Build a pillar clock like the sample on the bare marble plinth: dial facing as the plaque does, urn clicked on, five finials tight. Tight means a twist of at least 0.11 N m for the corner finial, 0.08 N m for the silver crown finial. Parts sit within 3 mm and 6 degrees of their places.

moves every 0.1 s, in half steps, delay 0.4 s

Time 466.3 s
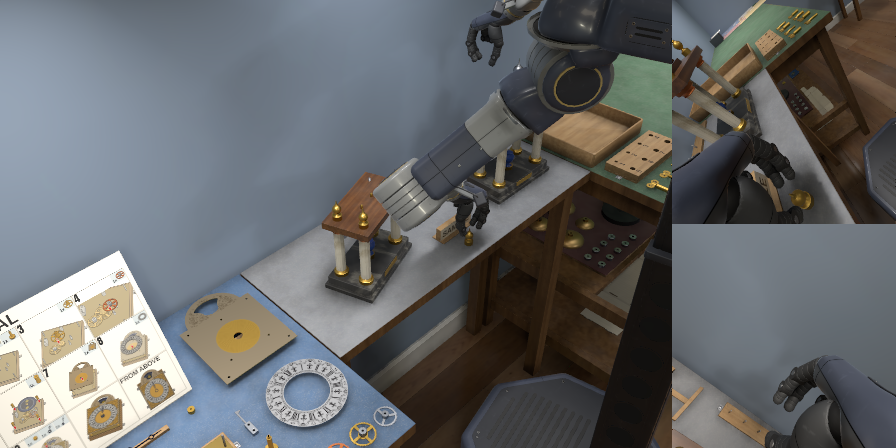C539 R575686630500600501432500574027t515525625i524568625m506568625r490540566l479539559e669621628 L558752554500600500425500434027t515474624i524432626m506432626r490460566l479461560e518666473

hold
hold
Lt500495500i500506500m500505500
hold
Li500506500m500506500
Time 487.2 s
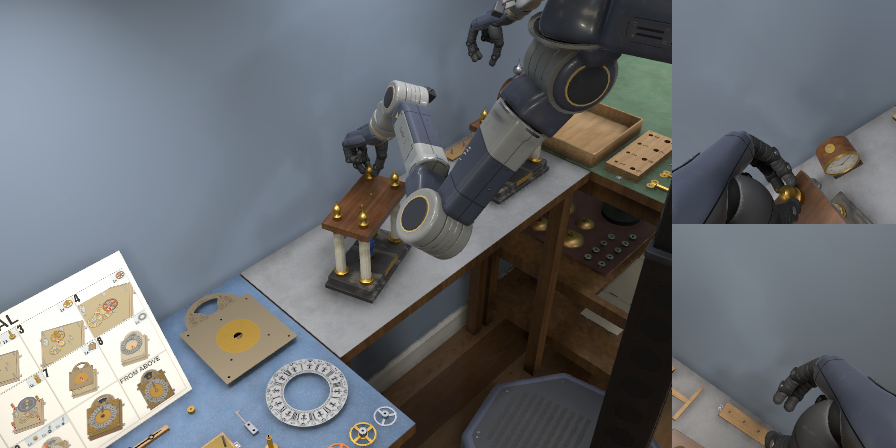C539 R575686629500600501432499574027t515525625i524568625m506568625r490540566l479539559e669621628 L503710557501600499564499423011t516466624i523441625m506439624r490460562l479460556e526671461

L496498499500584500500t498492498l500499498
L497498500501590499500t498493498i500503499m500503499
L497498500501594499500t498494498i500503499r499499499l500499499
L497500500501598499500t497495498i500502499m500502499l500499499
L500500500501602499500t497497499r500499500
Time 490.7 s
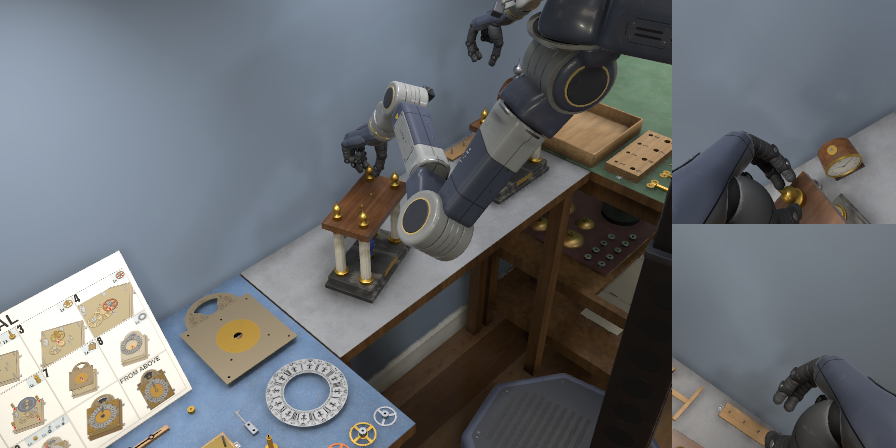C539 R575686629500600501432500574027t515525625i524568625m506568625r490540566l479539559e669621628 L503709557501600501579500438021t515471624i524435625m506435625r490460564l479461559e526671461

hold
L501502493497500500500
L501500496
L501500499
Lt500498500i500503500m500503500
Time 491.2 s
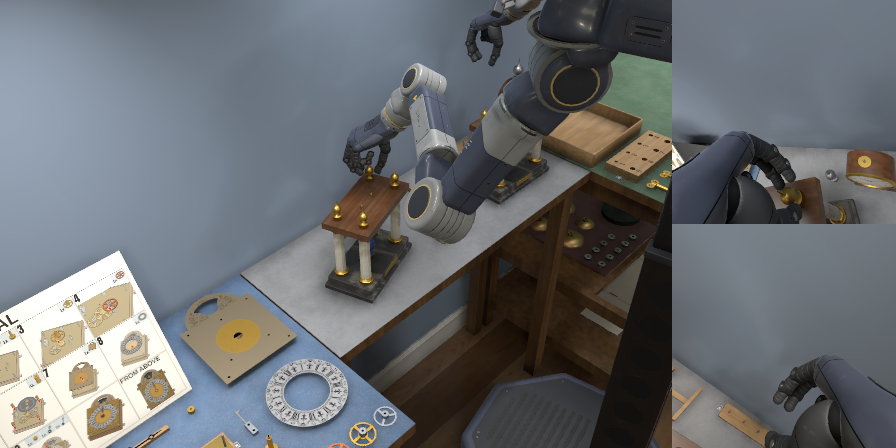C539 R575686630500600501432500574027t515525625i524568625m506568625r490540566l479539559e669621628 L503709558500600501599500484021t515471624i524435625m506435625r490460566l479461560e530676475

L501500499500502500500i500501500m500501500r500499499
L501498499500504500500t500493498i499503499m500503499r500499498l500500498
L501498499500512500500t499500500i499500500m499500500r499500500l499500500
L500498497500522500500t500495499i499503500m500503500r499500500l500500499
L498498496501552499500t501490498i500505499m500505499r500500497l500499498e492492449
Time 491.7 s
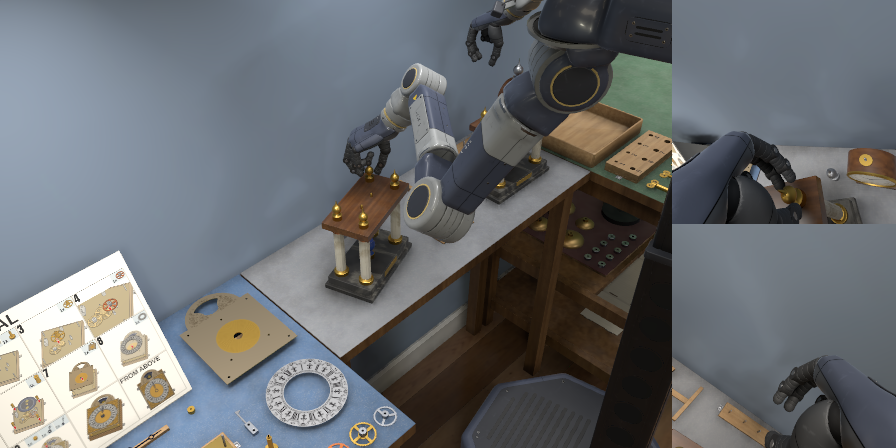C539 R575686630500600501432500574027t515525625i524568625m506568625r490540566l479539559e669621628 L503710557500600500599500484019t515470624i524436625m506436625r490460566l479461560e530676476

L501498496501586499500t502486496i500507498m500506498r500500497l501499497
L500498494501602501500r500500497e474462419
L498498496503604500500t500487496i499505499m500507498r500500497l501499498
L498498496501598499500t499487496l500500498
L499500499501590499500t498488496i499506498m500507497r500500497l500500498
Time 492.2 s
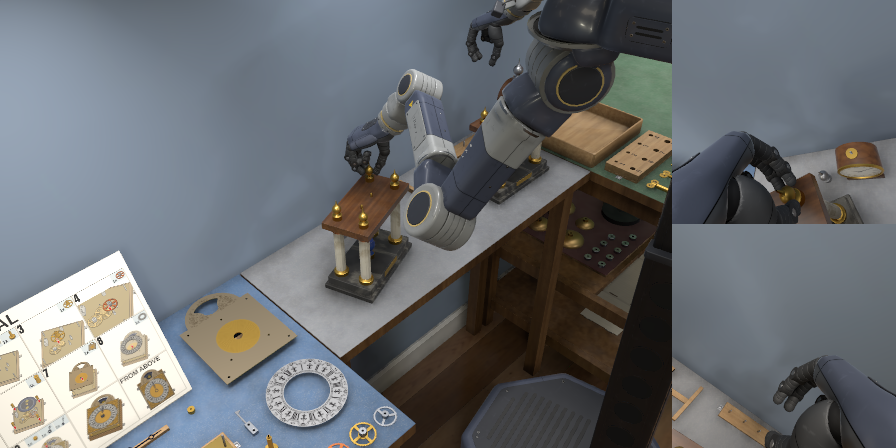C539 R575686630500600500432500574027t515525625i524568625m506568625r490540566l479539559e669621628 L503710558501600499589499455012t516467624i523440625m506439625r490460564l478460557e529675470

L499500499501586499500t497489496i499505498m500506497r500499497l500500498
L497498497501584499500t497491497i499503499m500504498l500499498
L497498497500584500500t497492497r500499498l500499498
L499498499503590500500r500499498l500499498
L497498500501596499500
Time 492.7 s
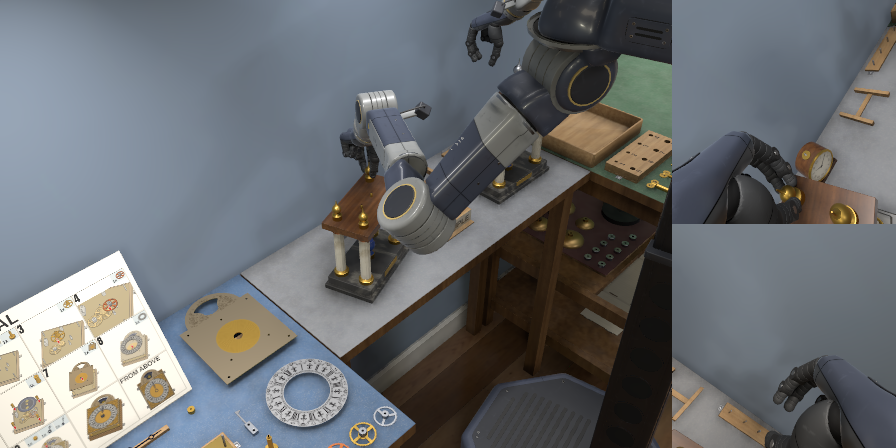C539 R575686629500600501432499574027t515525625i524568625m506568625r490540566l479539559e669621628 L503710557500600499518499402010t517466624i524441624m506440625r490460560l478460554e518661455

L497498500501600499500t497490497i499504499m500505498r500499499
L499498501501604499500i499505499m500506498r499499499e473466603
L500498500500604500500t497490497
L500498500500604500500
L501498501500598500500t497491497m500505498r500499500e502462616
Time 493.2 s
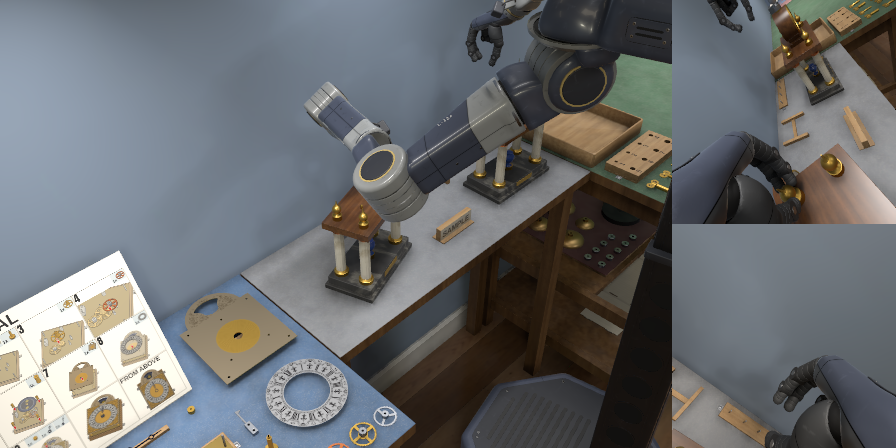C539 R575686629500600501432499574027t515525625i524568625m506568625r490540566l479539559e669621628 L503710557500600499438499422011t517466623i523440625m506439625r490458556l478458551e510652464

L501498501500584500500t497493498i500504499
L501496501500552500500t497494498i500503499m500504498
L503496500500520500500t496495499
Lt496495499i499502499m500503499
Lt497496499
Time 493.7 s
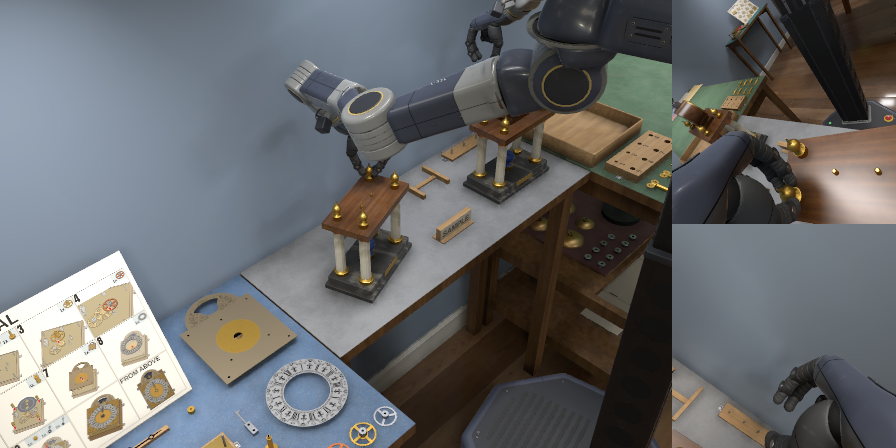C539 R575686630500600501432499574027t515525625i524568625m506568625r490540566l479539559e669620628 L502710557500600500400500505011t516466623i523440625m507439625r490457556l478458551e506643492

Lt498497499i499501499m500502499
L503498500500490500500t500499500i500501500m500501500
L501498499500474500500t501500500i501500500m500499500
L501500499500444500500t501502500i500499500m500498500
L501500496500414500500t500503500i500497500m500497500e491526413
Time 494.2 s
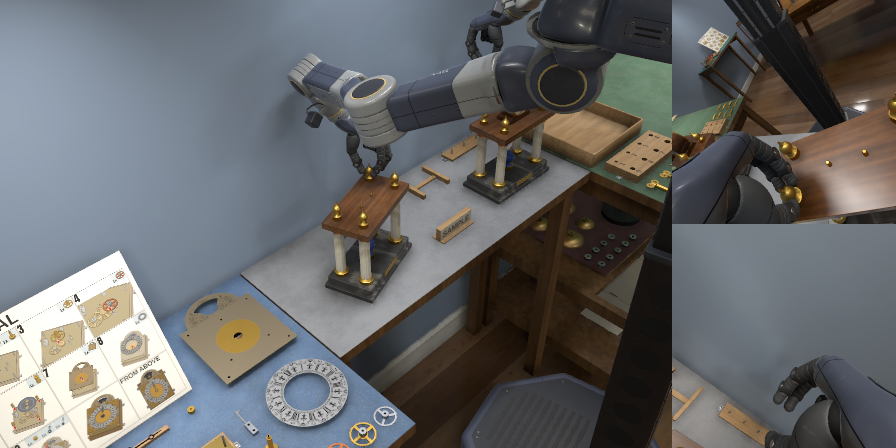C539 R575686629500600501432500574027t515525625i524568625m506568625r490540566l479539559e669620628 L502710557500600500402500520012t514466624i524440625m507439625r490457556l478458551e507641499

L500500494500400500500m500498500
L500500494500398500500e509534392
L503498497500396500500i500499500r500501502l500501501
L503498497501396501500r500502502l501502502e526526404
L503498497501402501500r500502503l501501503
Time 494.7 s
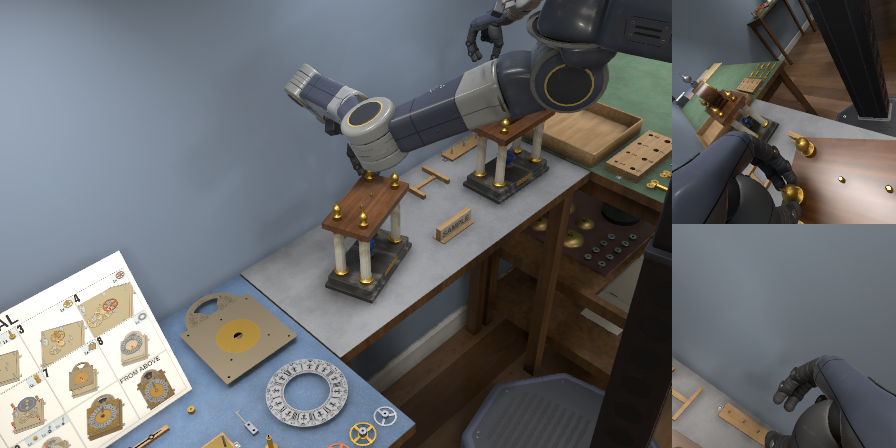C539 R575686630500600500432500574027t515525625i524568625m506568625r490540566l479539559e669621628 L502710557500600499405500470018t515469624i524437625m507436625r490457556l478458551e506645487

L506500497500408500500t500501500i500499500r500502503l501501503e530526441
L504500498500412500500r500502503l500500503e537540460
L503500500500414500500m500499500r500502503l500500503
L503500500500416500500r500500502l500500503
L503500500500412500500r500500502
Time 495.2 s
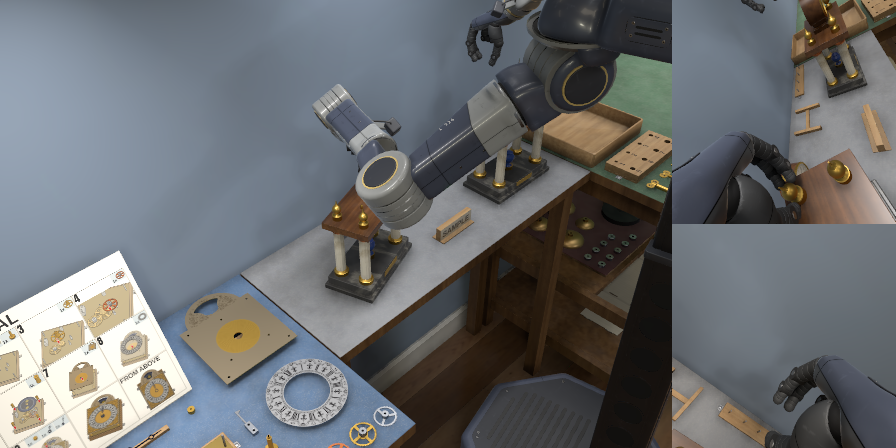C539 R575686629500600501432499574027t515525625i524568625m506568625r490540566l479539559e669620628 L502710557500600499470499405020t515470624i524436625m507436625r490459559l478460554e511653460

L501500499500406500500r500500502l500500502
L501500499499402501500r500500502
L500500497499398501500
L500502497499404501500r500499501e520530581
L503502497496416502500r500499501l501501501
